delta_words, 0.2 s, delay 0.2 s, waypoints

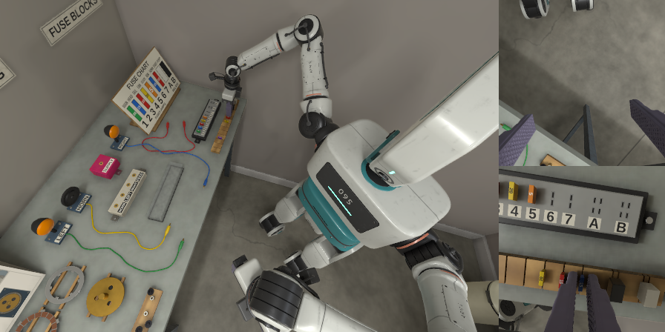R 12 847 783, -1 100 0, 24 1 97, 14. L 85 617 -4, 0 100 0, 51 0 -86, 128. Base. Camera 881, 11 86 49, 99 -13 0

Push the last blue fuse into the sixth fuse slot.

R right 1 down 3 near 1 tipaway 0 close 14 L right 0 B500500500
